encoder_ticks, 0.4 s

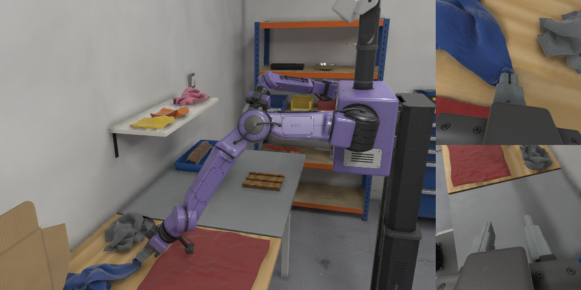R joints 64 77 125 121 -46 -68 -27, 475 -176 328, 26 72 -64, 97 -20 17, 45. L joints 98 8 -23 67 -60 29 54, 681 445 35, 70 6 -71, 8 -100 1, 2. Torso joints 805. Base. Camera 148 1323 732, 28 -90 -32, -96 -29 -3
2776,2924,3472,3422,1522,1279,1735,45,3162,2137,1785,2805,1365,2381,2665,2,805,0,0,2048

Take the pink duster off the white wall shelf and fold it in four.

2776,2924,3472,3422,1522,1279,1736,45,3099,2178,1809,2679,1263,2343,2777,1,805,0,0,2048
